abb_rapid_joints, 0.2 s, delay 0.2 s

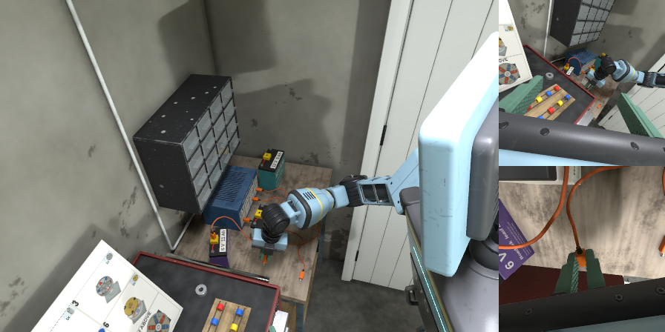R joints 38 44 -29 105 44 -89 -55, 465 -327 71, 21 2 -98, -98 6 -20, 13. L joints 67 44 -36 114 -78 54 -20, 481 86 414, 23 -93 -28, -96 -27 12, 110. Torso joints 481. Base. Camera 397 331 1077, 10 -75 -66, -99 -5 -9
T_ROB_R: MoveAbsJ [37.9,44.2,-29.4,104.7,44.2,-89.2,-55.5], vmax, fine, tool0;
T_ROB_R: g_MoveTo 12.9;
T_ROB_L: MoveAbsJ [66.6,43.9,-35.7,113.6,-77.8,53.5,-19.7], vmax, fine, tool0;
T_ROB_L: g_MoveTo 110.0;
Set_torso [480.6];
Set_base [0.0,0.0,0.0];

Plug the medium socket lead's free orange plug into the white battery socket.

T_ROB_R: MoveAbsJ [41.3,47.5,-35.6,110.2,34.8,-92.8,-59.7], vmax, fine, tool0;
T_ROB_R: g_MoveTo 0.0;
